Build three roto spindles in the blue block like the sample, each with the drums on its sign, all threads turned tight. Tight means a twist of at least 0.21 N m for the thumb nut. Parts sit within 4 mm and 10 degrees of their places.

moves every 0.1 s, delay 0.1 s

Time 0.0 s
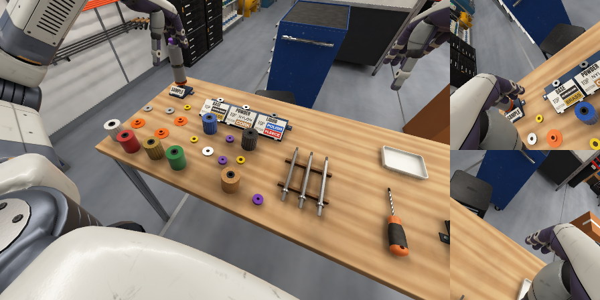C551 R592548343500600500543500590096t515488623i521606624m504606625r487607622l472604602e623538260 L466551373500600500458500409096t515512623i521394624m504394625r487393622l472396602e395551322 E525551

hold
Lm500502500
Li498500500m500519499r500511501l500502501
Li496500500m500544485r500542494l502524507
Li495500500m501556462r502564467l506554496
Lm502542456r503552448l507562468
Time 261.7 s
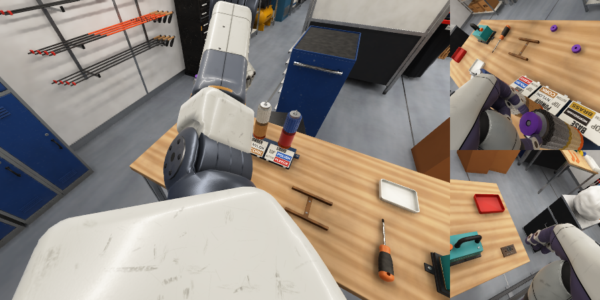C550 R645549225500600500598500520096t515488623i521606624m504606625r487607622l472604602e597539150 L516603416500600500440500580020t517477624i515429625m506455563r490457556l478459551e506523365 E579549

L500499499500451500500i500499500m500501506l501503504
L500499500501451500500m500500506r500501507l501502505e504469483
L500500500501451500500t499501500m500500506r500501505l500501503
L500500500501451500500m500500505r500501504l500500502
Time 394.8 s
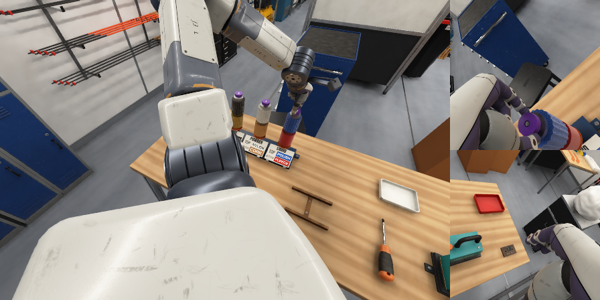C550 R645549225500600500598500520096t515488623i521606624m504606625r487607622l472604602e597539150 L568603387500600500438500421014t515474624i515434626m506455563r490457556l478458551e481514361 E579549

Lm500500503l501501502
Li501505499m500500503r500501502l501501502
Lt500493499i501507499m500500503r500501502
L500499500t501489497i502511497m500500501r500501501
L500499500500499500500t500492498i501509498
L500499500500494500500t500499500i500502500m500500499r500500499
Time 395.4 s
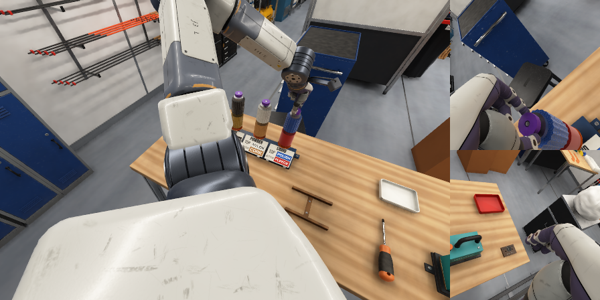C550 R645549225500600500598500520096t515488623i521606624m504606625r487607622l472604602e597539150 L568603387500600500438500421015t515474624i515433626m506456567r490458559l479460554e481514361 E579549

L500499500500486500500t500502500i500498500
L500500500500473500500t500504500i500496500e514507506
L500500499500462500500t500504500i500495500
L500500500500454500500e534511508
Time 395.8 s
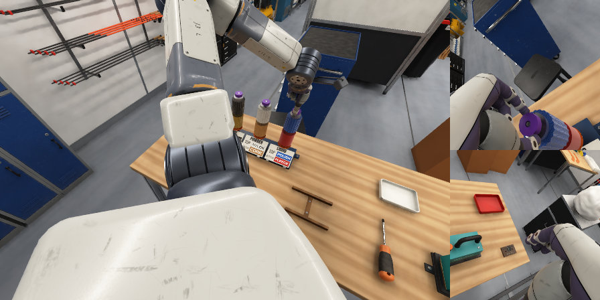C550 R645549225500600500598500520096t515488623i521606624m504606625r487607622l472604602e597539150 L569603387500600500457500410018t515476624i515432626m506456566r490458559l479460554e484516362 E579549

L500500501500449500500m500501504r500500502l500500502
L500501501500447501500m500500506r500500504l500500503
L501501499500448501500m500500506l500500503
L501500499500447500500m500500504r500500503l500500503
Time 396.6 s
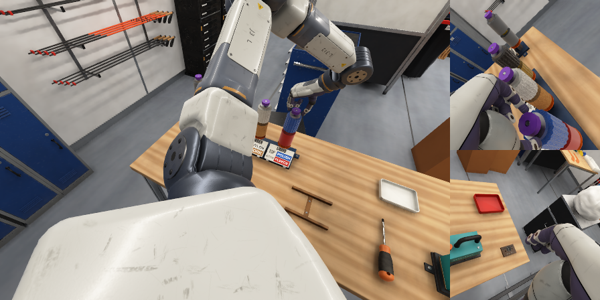C550 R645549225500600500598500520096t515488623i521606624m504606625r487607622l472604602e597539150 L568603387500600501587500450022t515479624i515428626m506456573r490458564l478460558e518518361 E579549

L500500500499448500500r500501501
L500500500499448500500l501501501e516511498
L500500500500448500500r500501501
L500500500500448499500
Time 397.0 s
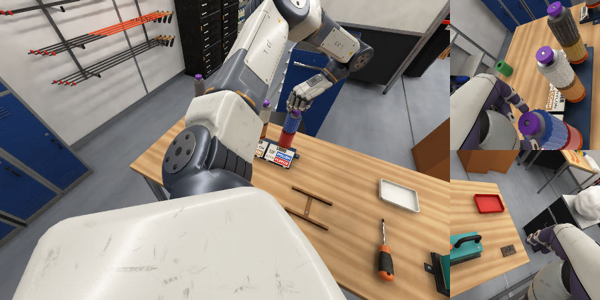C550 R645549225500600500598500520096t515488623i521606624m504606625r487607622l472604602e597539150 L568603387500600500597500525022t515479624i515428626m506456574r490459565l478460559e527523360 E579549

L499500500500448499500
L499500501500448500500
L499500501500448500500
L499500500500448499500
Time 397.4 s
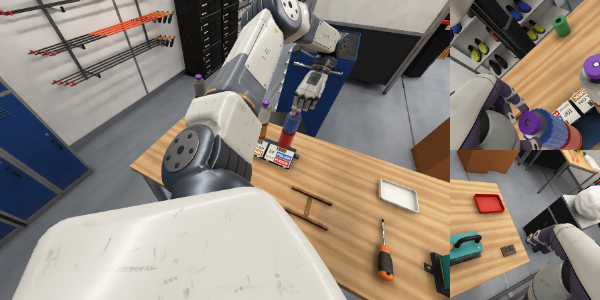C550 R645549225500600500598500520096t515488623i521606624m504606625r487607622l472604602e597539150 L569603387500600501552500585022t515479624i515428626m506456574r490460566l479461560e524528363 E579549

L500499499500448499500
L499499499500451500500
L499500500500453500500
L500500500500457499500
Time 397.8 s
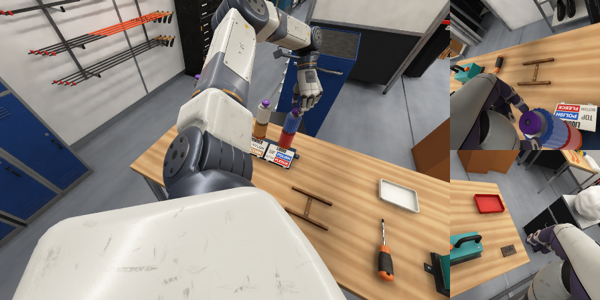C550 R645549225500600500598500520096t515488623i521606624m504606625r487607622l472604602e597539150 L569603387499600501479499598022t515479624i515428626m506456574r490460566l479461560e507528367 E579549

L501500499500460499500
L501500499500461500500e468484493
L501500499500458500500
L500499500500453500500
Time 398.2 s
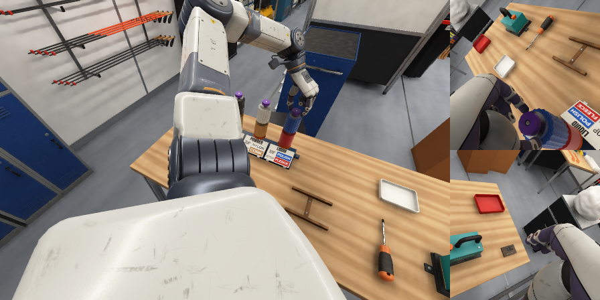C550 R646549225500600500598500520096t515488623i521606624m504606625r487607622l472604602e597539149 L569604387500600500427500568022t515479624i515428626m506456574r490460566l479461560e490526367 E579549

L499499500500450499500
L499499501501448499500
L500500501501448500500
L501500501501451500500
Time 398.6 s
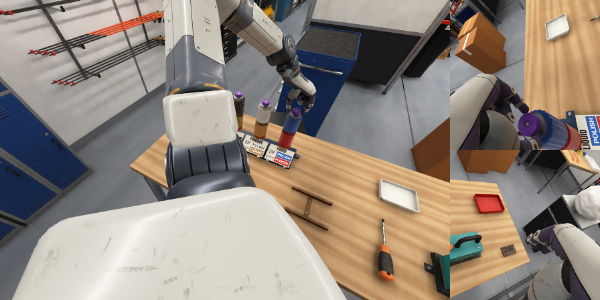C550 R646549225500600500598500520096t515488623i521606624m504606625r487607622l472604602e597539150 L569603387500600500400500503022t515479624i515428626m506456574r490460566l479461560e487508359 E579549

L501500501501458500500
L501500501501475500500
hold
hold
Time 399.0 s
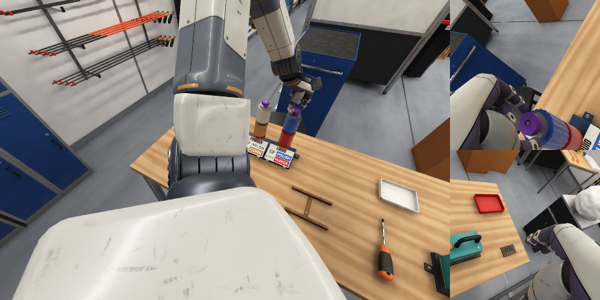C550 R645549225500600500598500520096t515488623i521606624m504606625r487607622l472604602e597539150 L568603387500600500415500448022t515479624i515428626m506456574r490460566l479461560e502493348 E579549

hold
hold
L501500499
L502500498500500500500
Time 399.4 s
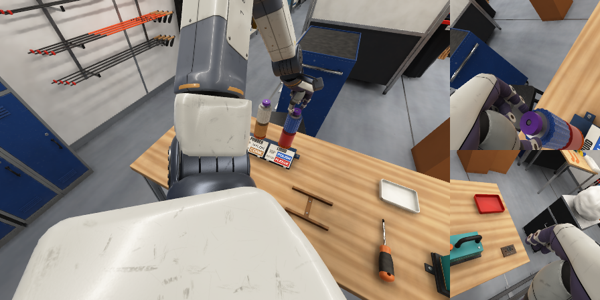C550 R646549225500600500598500520096t515488623i521606624m504606625r487607622l472604602e597539150 L569603387500600500415500447022t515479624i515428626m506456574r490460566l479461560e503493347 E579549

L502500499
hold
hold
hold
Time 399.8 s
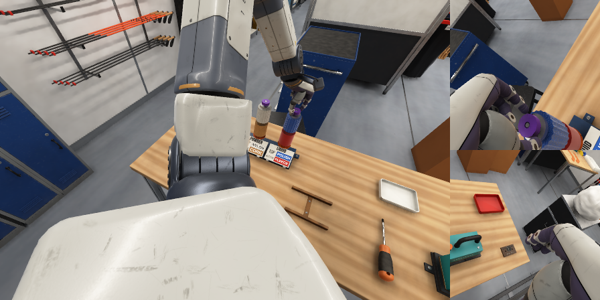C550 R645549225500600500598500520096t515488623i521606624m504606625r487607622l472604602e597539150 L569603387500600500415500447022t515479624i515428626m506456574r490460566l479461560e503493347 E579549

Lt501498500i500503500
L500501499500502500500t501494500i500506500
L500501499500505500500
L499501500500509500500t500495500
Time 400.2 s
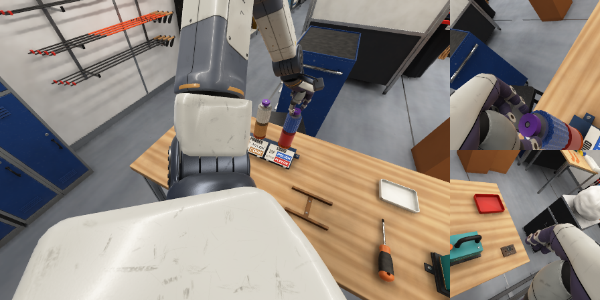C550 R645549225500600500598500520096t515488623i521606624m504606625r487607622l472604602e597539150 L569603387500600501415500448019t515478624i515430626m506456574r490460566l479461560e502493347 E579549

L499501501500516500500t500494499i501508498r500500499l500500499
L500501501499528500500t501487496i502515495m500500497r500500497l500500497
L500500500499540500500t500486496i502517495
L500500500500549500500t500488496i502513496m500500497r500500497l501500497
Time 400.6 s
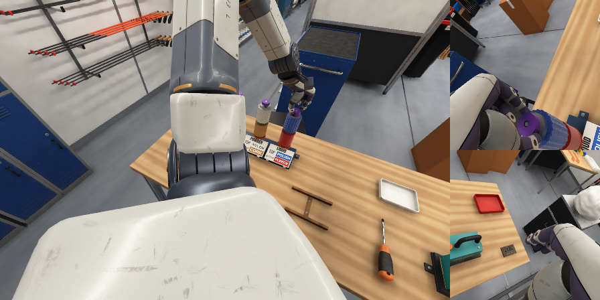C550 R645549225500600500598500520096t515488623i521606624m504606625r487607622l472604602e597539150 L569604387500600500404500471014t516474624i515434625m506456573r490460565l479461559e494499353 E579549

L501500500500553500500t500485496i502515496m500500497r500500497l501499497
L501500500500554500500m500500497r500500497
L501500500500553500500t500483495i503517494m500500497r500500497l500500498
L500499500500547500500m500500497r500500497l500500498
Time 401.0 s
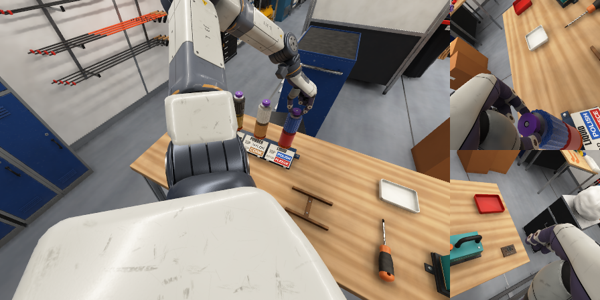C550 R646549225500600500598500520096t515488623i521606624m504606625r487607622l472604602e597539150 L569604387500600501410500544014t516474624i515435625m507456569r490460561l479460555e486519364 E579549

L500499501499540500500t499485496i502514495m500500497l500500498
L500499501500538501500t499483495i501515495m500500497r500499498l500499498
L500499500500541501500t499481495i502519494m500500497e551494496
L501499499500545501500i503521493l500499499
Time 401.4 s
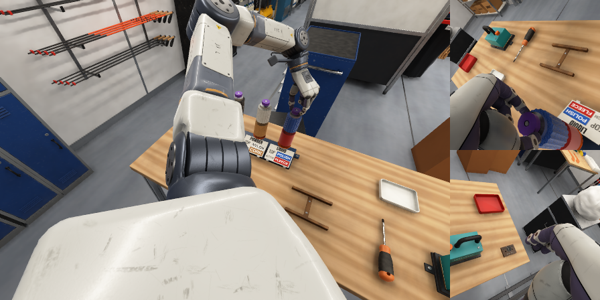C550 R645549225500600500598500520096t515488623i521606624m504606625r487607622l472604602e597539150 L568604387500600500454500589013t517473624i515434625m507456566r491460558l479460552e496531369 E579549

L503500498500550500500i504522493m500499498r499499499l500499499
L502500498500553500500t499484495i503520494
L501500498500555501500t499486496i503517495r499499499l500499499
L501500498500556501500t499488497i502515496r500499499
